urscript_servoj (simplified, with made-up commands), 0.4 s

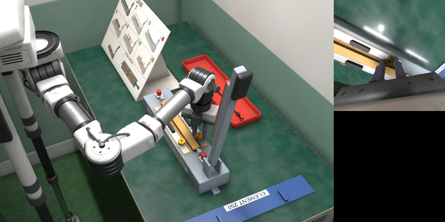R joints 76 83 -86 111 -95 96 164, 678 -166 88, 0 0 -100, 77 -63 0, 24. Torso joints 589. Base. Camera 359 -1028 1055, 17 71 -69, 96 -27 -3
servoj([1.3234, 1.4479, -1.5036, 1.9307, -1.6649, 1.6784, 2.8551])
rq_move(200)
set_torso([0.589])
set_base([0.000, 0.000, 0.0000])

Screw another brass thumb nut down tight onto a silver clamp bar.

servoj([1.3300, 1.4415, -1.4998, 1.9354, -1.6640, 1.6767, 2.9560])
rq_move(165)
set_base([0.000, 0.000, 0.0001])
